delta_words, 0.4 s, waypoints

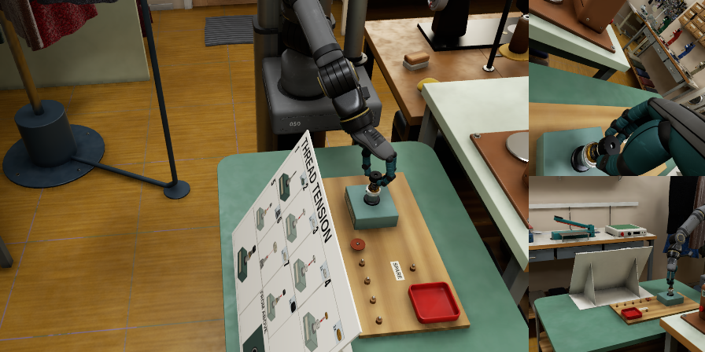R 215 721 794, 0 100 0, 71 0 -71, 20, tips 12 21 105, 20 54 106, 5 54 105. Base. Camera 840, -1 67 74, 100 2 0

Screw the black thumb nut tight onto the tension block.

R left 1 down 2 away 1 cw 31 tipleft 1 close 18t502517495i499491497m500493497 B500500500
